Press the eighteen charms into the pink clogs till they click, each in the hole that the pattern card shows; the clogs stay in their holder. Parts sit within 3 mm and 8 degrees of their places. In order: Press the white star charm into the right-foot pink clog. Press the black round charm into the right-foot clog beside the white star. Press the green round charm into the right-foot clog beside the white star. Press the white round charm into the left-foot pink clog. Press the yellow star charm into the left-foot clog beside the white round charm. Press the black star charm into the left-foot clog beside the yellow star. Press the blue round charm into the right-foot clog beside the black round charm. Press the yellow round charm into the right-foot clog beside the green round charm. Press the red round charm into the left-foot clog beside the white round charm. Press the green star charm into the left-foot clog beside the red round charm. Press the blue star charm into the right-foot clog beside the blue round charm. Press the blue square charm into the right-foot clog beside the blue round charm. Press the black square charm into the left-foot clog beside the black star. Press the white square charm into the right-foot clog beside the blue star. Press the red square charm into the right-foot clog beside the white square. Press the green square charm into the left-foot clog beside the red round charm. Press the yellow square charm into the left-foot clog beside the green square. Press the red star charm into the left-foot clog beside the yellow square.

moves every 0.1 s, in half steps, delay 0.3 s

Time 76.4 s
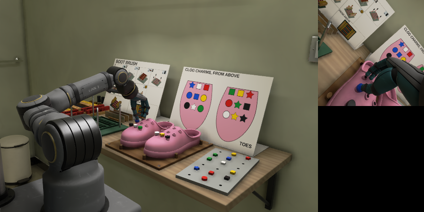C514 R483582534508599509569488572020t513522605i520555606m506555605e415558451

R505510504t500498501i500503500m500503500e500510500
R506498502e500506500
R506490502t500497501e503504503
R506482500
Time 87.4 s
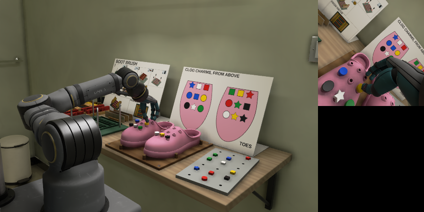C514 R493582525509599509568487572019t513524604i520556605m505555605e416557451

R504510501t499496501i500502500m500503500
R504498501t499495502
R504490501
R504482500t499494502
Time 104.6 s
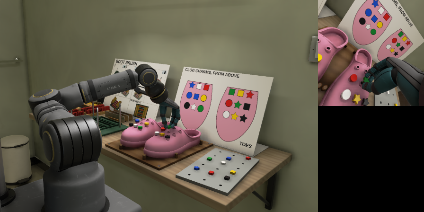C514 R511581502500600500586500551010t513526605i520550606m506548605e422554455

R503504499
hold
hold
hold
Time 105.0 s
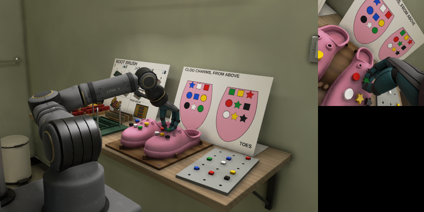C514 R511584502500600500586500551010t512526604i520550605m506547605e421555455

hold
R503504499t501515496i499494498m499494498
R503508499t503522492i499490496m499490496
R503512499t503524491i498489495m499489495
R503516499i498489495
R502520501t503524491
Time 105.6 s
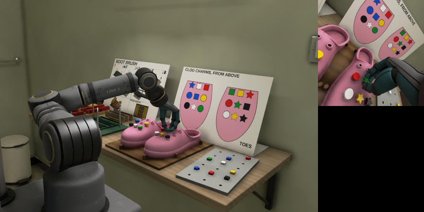C514 R511584502500600500586500551009t512526604i520549605m505547605e421555455

R502520501t503524490
R502520501i498490496
hold
hold
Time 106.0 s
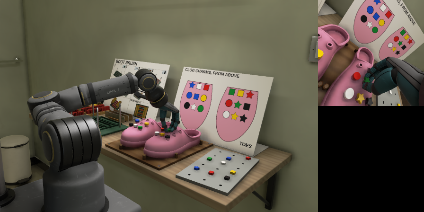C514 R511585502501600501586499551008t512527604i520548604m506546605e421555454

R502508501t502519493i498493497m499492496
R503498499t501507498i499497499m500497499e502504501
R503490499t500499500i500501500m500501500
R503482499t500499500m500501500
R506468496500498500500t500499500i500502500m500502500
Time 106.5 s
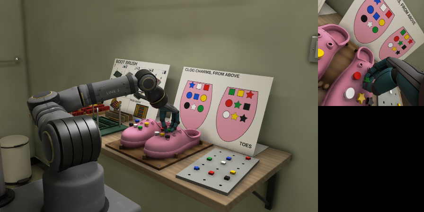C514 R511585502501600501586499551008t512527604i520548604m506546604e421555454

R512456485500494500500t500498500i500502500m500502500
R527462459500484500500t500495500i500506500m500507500e515466506
R545482429499472502500t500496500m500509500e522460509
R557506408500464500500i500505500e532462512
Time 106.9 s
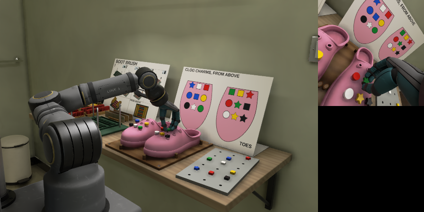C514 R511583502500600500586500551012t512524604i520550605m506548605e421555455

R562528402500462500500t501499500i500503501e543466517
R562544402500462500500t501500500e552470520
R560554405500462500500e568474524
R559564409500464500500e578482526
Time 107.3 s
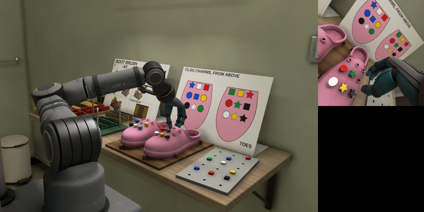C514 R517578493500600500579500562023t512521604i520556605m506556605e425549456

R555570414500466500500m500501500e585490524
R545572427500472500500e580498520
R534568445500478500500e564508516
R521558467
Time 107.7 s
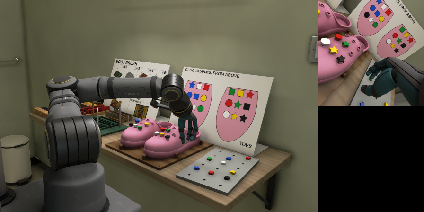C514 R526587477500600500564500577024t513520604i520558606m506557605e435544459

R511548483498494499500
R505536493
R501528496
hold
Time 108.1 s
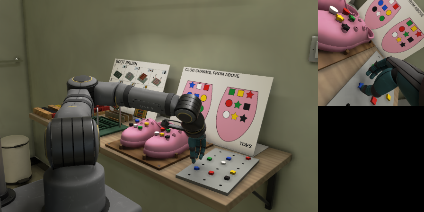C514 R533598467500600500553500585025t513521604i520557606m506558605e446545462

hold
hold
R502502501t500503500i500496500m500498500
Rt500505500i500494500m500496500
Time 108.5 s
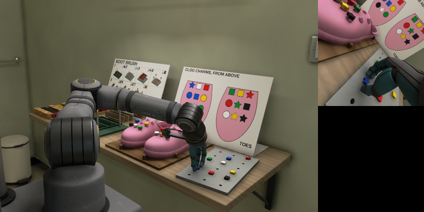C514 R533603466500600500552500586025t513521604i520557606m506558605e447547463

hold
Rt500504500i500493499m500496500
R501504498t500504500i500493499m500496500
Rt500504500i500494500m500496500
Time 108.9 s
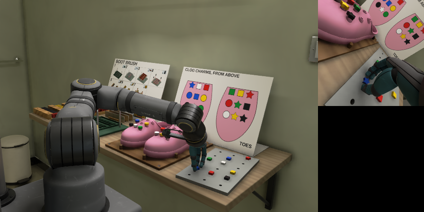C514 R533603467500600500552500585019t513523604i520555606m506556605e447546463

Rt500499500i499500500m500496500
Ri499501500m500496500
Rm500495500
Rt500502500i500498500m499500500
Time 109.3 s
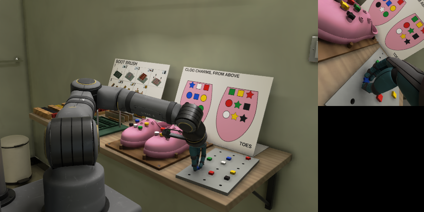C514 R533603467500600500552500585012t513526605i521549606m506551605e447546463

Rt501507499i500496499m499499499
Rt501510498i499495499m499499499
hold
Ri499495499m500497499
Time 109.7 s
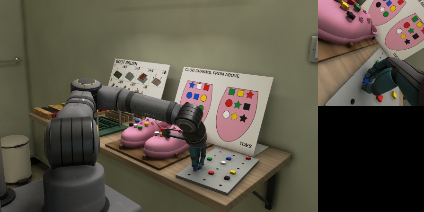C514 R533603467500600500552500585012t513525605i520550606m505549605e447546463

hold
hold
R500502500
R500492500
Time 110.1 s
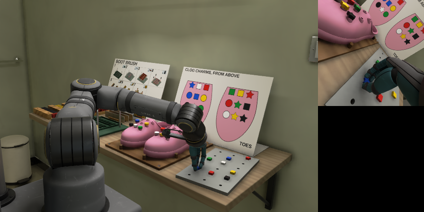C514 R533603467500600500552500585010t512527605i520549606m505549605e447546463

R499478502
R495458507
R489440517502504501500e475482492
R473426541500508500500e451486488
